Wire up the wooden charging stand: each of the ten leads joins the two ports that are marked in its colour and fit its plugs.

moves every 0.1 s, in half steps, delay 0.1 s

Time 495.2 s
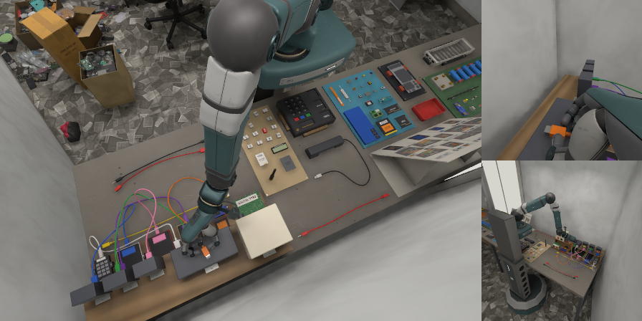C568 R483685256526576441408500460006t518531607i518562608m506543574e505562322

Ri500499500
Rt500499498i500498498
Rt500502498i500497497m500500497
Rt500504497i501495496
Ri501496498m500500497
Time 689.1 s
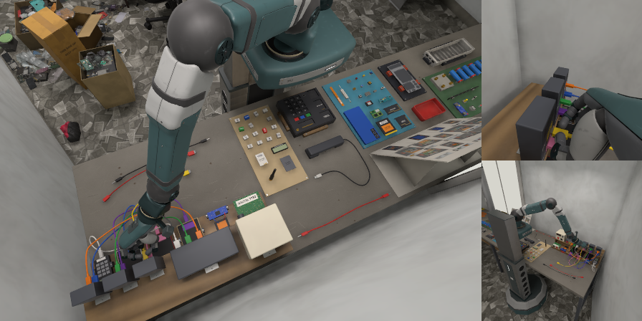C568 R441685253514584447404499472001t514535607i519556609m507545563e490569328

hold
hold
R502502496
R500502497
R500502500
hold
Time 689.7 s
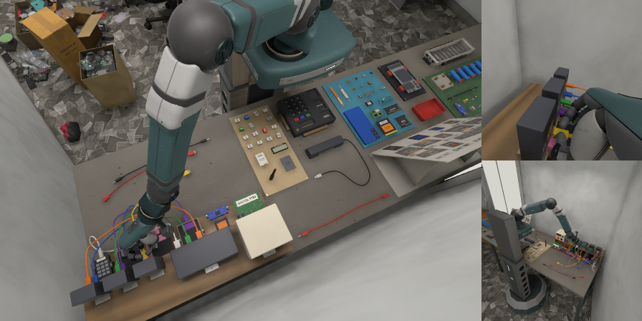C568 R441685253514584447404499472001t514535607i519556609m507545563e490569328

R500504500
Rt506523484
R500502500
R500502500500500500500
hold
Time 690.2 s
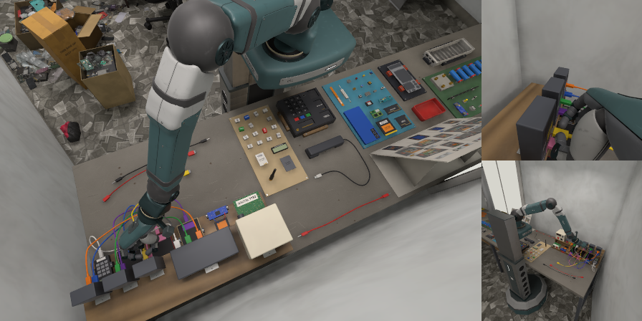C568 R441685253514583447404499472001t515535607i519556609m507545563e489569328

hold
R499502498500502497500
R500502497502502496500
R502502496504502495500
R502500496502502493500
R502500496502502493500
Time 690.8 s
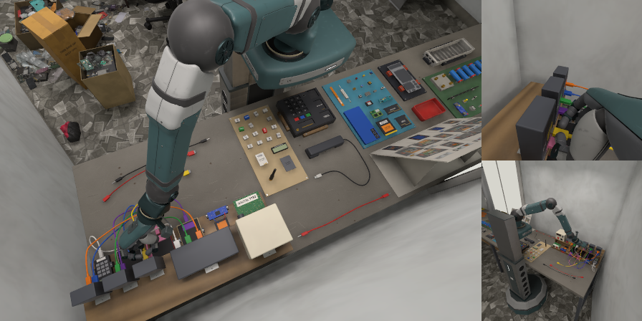C568 R441686253516584448404502474001t515535607i519556609m507545563e490569328

R502500496504502495500
R504500495502502496500t507523483
hold
hold
R500500497
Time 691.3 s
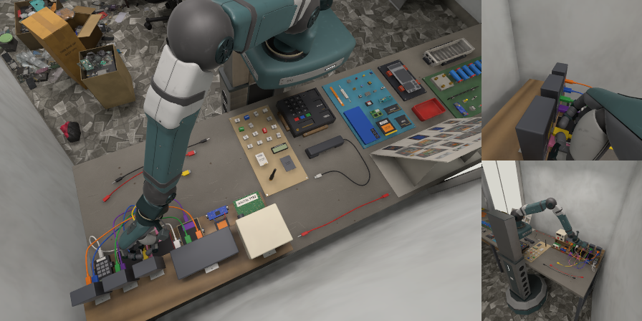C568 R441686253519584449403507476001t515535607i519556609m507545563e490569328

R500500500
R498500501
R497500502
R497500502501496504500
R497500502502492509500
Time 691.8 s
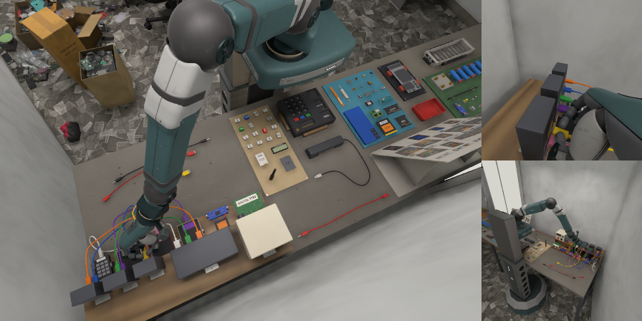C568 R441686253518584449403506475001t516534607i519556609m507545563e490569328

R497500500503492510500
R497502500503492508500
hold
R499500498501498502500
hold
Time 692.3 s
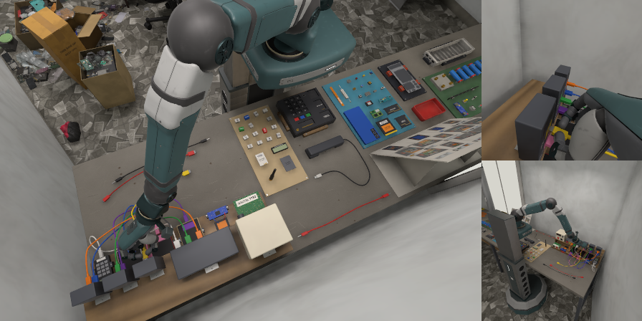C568 R441686253515586452405500470001t517534607i519556609m507545563e489569329

hold
hold
hold
R500500503
hold
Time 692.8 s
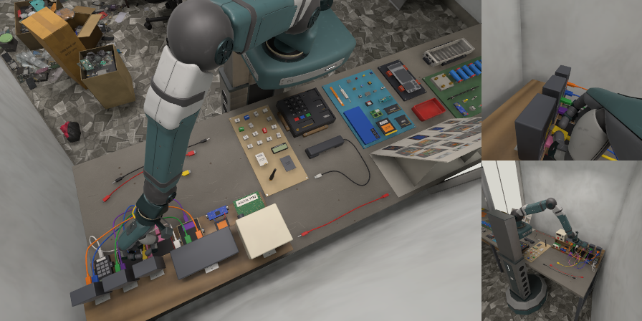C568 R441686253515586452405500469001t518534607i519556609m507545563e489569329

R501500502501498502500
R501502502504496502500
R501502502504496502500
R503500500504496502500
hold
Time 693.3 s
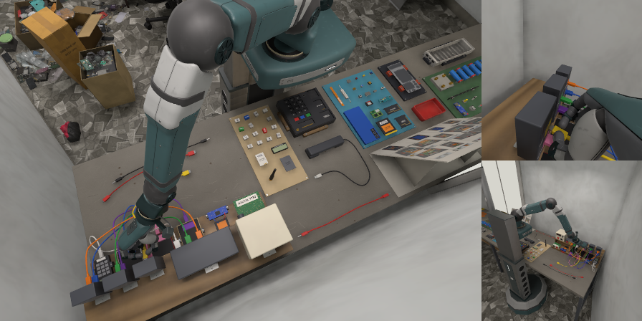C568 R441686254515588454406499467001t518534607i519556609m507545563e489569329

hold
hold
R500498500503498500500
R500498500504496502500
R499496498505494504500
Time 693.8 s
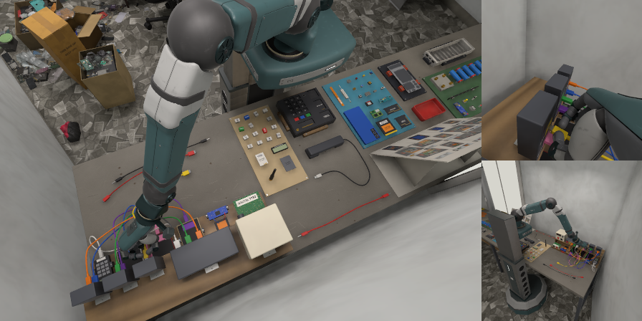C568 R441686254516589457406499465001t518534607i519556609m507545563e490568329

R499496498507494502500
hold
hold
Ri505480485
hold
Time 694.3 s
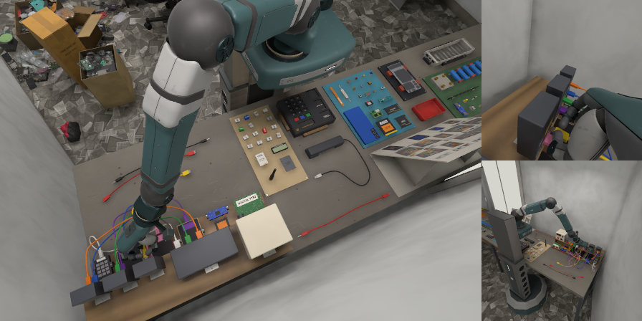C568 R441686254516590460407499462001t520534607i519556609m507545563e490568329

hold
hold
hold
hold
R500500500
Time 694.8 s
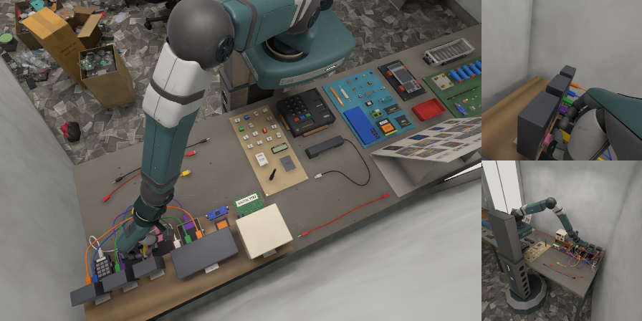C568 R441686254516590460407499462001t520534607i518556609m507545563e490568329

hold
Rt501522485i505479485
Rt501519488i504483489
hold
Rt501520486i504482487
